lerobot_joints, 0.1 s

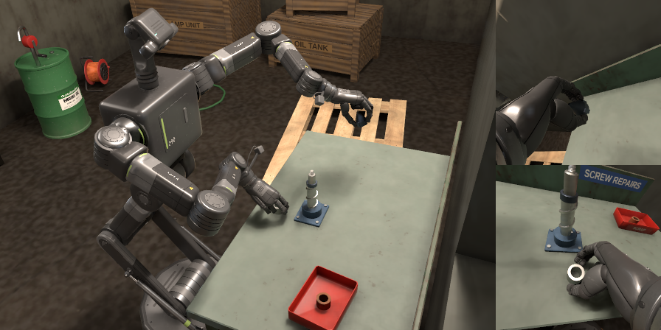R joints 69 6 -108 110 20 -91 143, 366 96 28, 15 38 -91, 93 -37 0, 49, tips 15 14 125, 24 77 125, 6 77 126, -10 40 66, -21 39 59. L joints 116 64 -121 111 33 -62 93, 567 366 253, 39 10 -91, -83 -38 -40, 28, tips 15 -25 124, 23 -68 125, 6 -68 126, -10 -43 56, -22 -42 51. Torso joints 315. Base. Camera 870 -956 1072, -40 70 -59, 89 44 -8
{"right_j1.pos": 68.9, "right_j2.pos": 6.1, "right_j3.pos": -108.2, "right_j4.pos": 109.7, "right_j5.pos": 19.7, "right_j6.pos": -91.0, "right_j7.pos": 143.2, "right_grip.pos": 51, "right_thumb_x.pos": 15.2, "right_thumb_y.pos": 13.8, "right_thumb_z.pos": 124.5, "right_index_x.pos": 23.6, "right_index_y.pos": 77.5, "right_index_z.pos": 125.5, "right_middle_x.pos": 6.5, "right_middle_y.pos": 77.4, "right_middle_z.pos": 125.6, "right_ring_x.pos": -9.6, "right_ring_y.pos": 40.0, "right_ring_z.pos": 65.7, "right_little_x.pos": -21.5, "right_little_y.pos": 39.3, "right_little_z.pos": 59.4, "left_j1.pos": 115.9, "left_j2.pos": 63.5, "left_j3.pos": -121.5, "left_j4.pos": 110.9, "left_j5.pos": 33.4, "left_j6.pos": -61.7, "left_j7.pos": 93.0, "left_grip.pos": 29, "left_thumb_x.pos": 14.9, "left_thumb_y.pos": -24.7, "left_thumb_z.pos": 124.5, "left_index_x.pos": 23.1, "left_index_y.pos": -68.3, "left_index_z.pos": 125.0, "left_middle_x.pos": 6.0, "left_middle_y.pos": -67.7, "left_middle_z.pos": 125.8, "left_ring_x.pos": -10.1, "left_ring_y.pos": -43.1, "left_ring_z.pos": 55.7, "left_little_x.pos": -21.9, "left_little_y.pos": -41.8, "left_little_z.pos": 50.6, "t1.pos": 315.3, "forward.pos": 0.0, "left.pos": 0.0, "turn_left.pos": 0.0}

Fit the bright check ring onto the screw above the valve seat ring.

{"right_j1.pos": 68.4, "right_j2.pos": 5.9, "right_j3.pos": -109.0, "right_j4.pos": 109.0, "right_j5.pos": 19.1, "right_j6.pos": -90.4, "right_j7.pos": 143.7, "right_grip.pos": 42, "right_thumb_x.pos": 15.2, "right_thumb_y.pos": 17.8, "right_thumb_z.pos": 124.5, "right_index_x.pos": 23.6, "right_index_y.pos": 72.5, "right_index_z.pos": 125.5, "right_middle_x.pos": 6.5, "right_middle_y.pos": 71.3, "right_middle_z.pos": 125.6, "right_ring_x.pos": -9.6, "right_ring_y.pos": 40.1, "right_ring_z.pos": 65.3, "right_little_x.pos": -20.7, "right_little_y.pos": 38.8, "right_little_z.pos": 59.5, "left_j1.pos": 115.9, "left_j2.pos": 63.6, "left_j3.pos": -121.5, "left_j4.pos": 111.0, "left_j5.pos": 33.4, "left_j6.pos": -61.8, "left_j7.pos": 93.0, "left_grip.pos": 14, "left_thumb_x.pos": 16.9, "left_thumb_y.pos": -46.3, "left_thumb_z.pos": 118.4, "left_index_x.pos": 21.6, "left_index_y.pos": -57.4, "left_index_z.pos": 122.3, "left_middle_x.pos": 5.7, "left_middle_y.pos": -57.7, "left_middle_z.pos": 122.1, "left_ring_x.pos": -10.4, "left_ring_y.pos": -42.5, "left_ring_z.pos": 56.0, "left_little_x.pos": -21.3, "left_little_y.pos": -41.3, "left_little_z.pos": 50.9, "t1.pos": 315.4, "forward.pos": 0.0, "left.pos": 0.0, "turn_left.pos": 0.0}
